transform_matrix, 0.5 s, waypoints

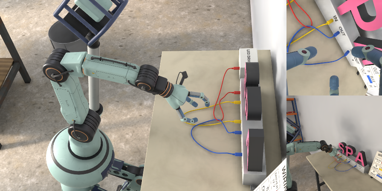R 504 62 1039, 68 18 -71, 56 -75 35, 66, tips 0 -41 143, 36 21 143, -36 21 144. Base. Camera 813 -894 2227, -33 60 -73, 93 35 -14
matrix: 0.468 0.564 0.680 0.504 0.638 -0.748 0.181 0.062 0.611 0.349 -0.710 1.039; gripper: 0.066; thumb: 0.000 -0.041 0.143; index: 0.036 0.021 0.143; middle: -0.036 0.021 0.144
base: 0.000 0.000 0.000

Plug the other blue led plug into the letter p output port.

done
